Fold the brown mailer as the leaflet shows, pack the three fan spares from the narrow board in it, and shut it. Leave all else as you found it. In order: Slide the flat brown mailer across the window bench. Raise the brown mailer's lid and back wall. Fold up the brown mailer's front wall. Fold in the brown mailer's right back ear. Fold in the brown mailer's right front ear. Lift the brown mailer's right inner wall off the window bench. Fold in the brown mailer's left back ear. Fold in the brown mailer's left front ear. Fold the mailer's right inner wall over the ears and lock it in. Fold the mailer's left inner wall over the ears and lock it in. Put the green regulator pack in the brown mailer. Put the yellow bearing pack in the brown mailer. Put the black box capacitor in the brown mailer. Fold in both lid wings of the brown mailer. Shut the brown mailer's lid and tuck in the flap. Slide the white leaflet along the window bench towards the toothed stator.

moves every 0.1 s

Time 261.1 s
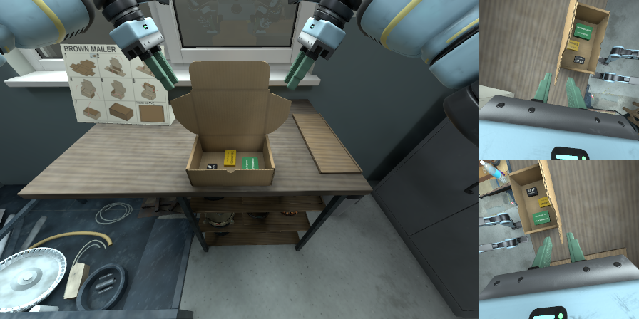C545 R528539360462592499501501600030e576518294 L454539359537593499499499400030e411513290 E500545

R493515500501500500504e507506500 L506515499501500500504
R486529499 L511529498
R486532500501500500500 L512532499501500500500
R490524500501501500466 L510524500501500500466
R494513499500502500500 L506513499500499500500
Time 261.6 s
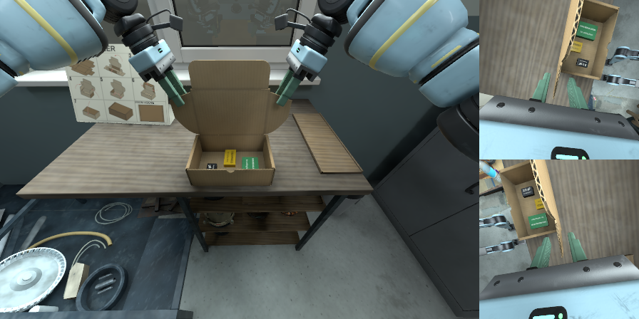C545 R522550359462593501501499600030e579524295 L459550358537593501499501400030e406519290 E500545

R498504499500503500500 L502504499500497500500
R500500499500503500500 L500500500500496500500
R500500499500506500500 L499500499500494500500
R500500497500516500500 L500500498500484500500e485496492
R499500495499528500500 L501500496500472500500
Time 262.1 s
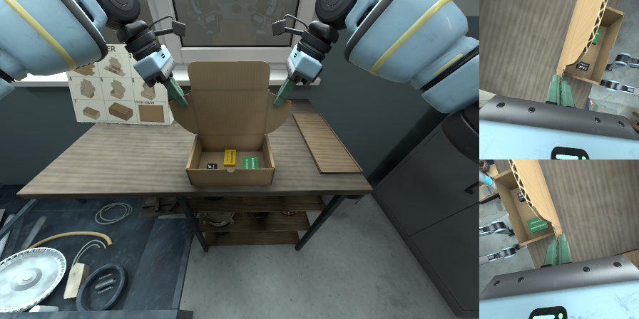C545 R522552359462592506515499599002e583525294 L459552358537593505513500401002e403519289 E500545

R498500494499534500500 L502500495501466499500
R498500494499535500500 L502500494500465499500e483489488
R497500495499534500500e509491495 L503500495500465499500e490485490
R497500495499534500500e504489496 L503500495500465499500
R497501495500535501500e500489498 L504500495501466499500
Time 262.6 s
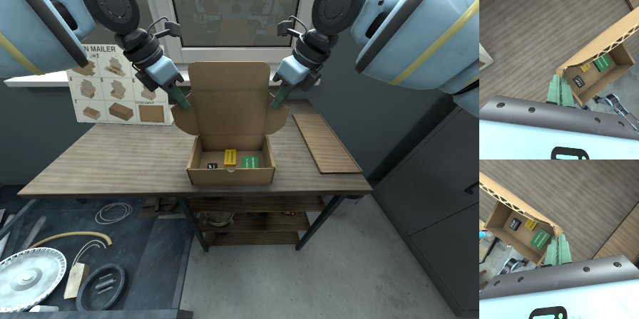C545 R520552356473592529571499571002e591522291 L461552355527592527570501428002e395513283 E500545

R496501495501535501500e498490498 L504500495502465499500
R496501494502535501500e495490499 L504500495503465499500
R496502494503535502500e491490501 L504501494504465498500e505494500
R496503493505534503500e491491501 L504502492506466497500e505500503
R496504491508532503500 L504504491510468496500e503505504
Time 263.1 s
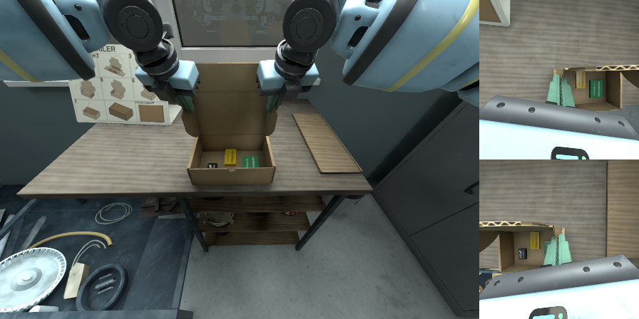C545 R517552352494588547599499515002e588517290 L464552351506589545599501484002e397508282 E500545

R498508485517526504500 L502507486518475496500e495504499
R500513480525517503500 L500512480526483496500
R502517478528508501500 L498516477529492498500
R504519479529503499500 L497519478530498499500
R504521481530500498500 L497522481530501501500
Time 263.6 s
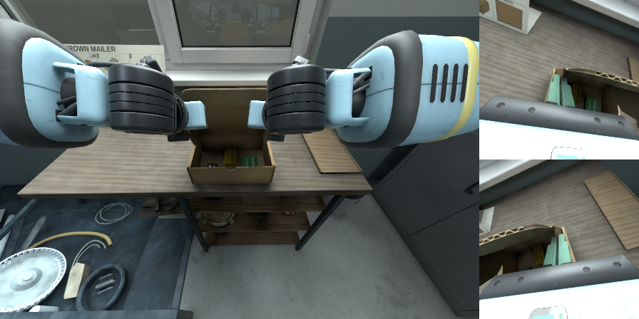C545 R516558342503558581600506492002e590519290 L465558341497559581600496507002e392512281 E500545

R504522483529500497500e494517508 L497523483529501501500e502522510
R504524486529500497500e485520510 L497524485529501501500e511529515
R504525490529501497500e478528512 L497526487529500501500e515536519
R503523492526501498500e478528512 L497524489526500500500e518534517
R503514495515501499500 L498514493515500500500e512520510
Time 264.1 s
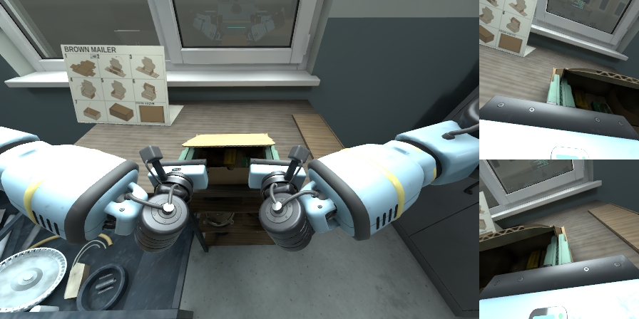C545 R516570334501508600600505499002e583531295 L465570334499509600600496501002e399527289 E500545

R503505499505502500520 L498505497504500500520e502509502
R503499501500502500500 Le498501499
L499500499499500499500
R500500500499501500500
hold
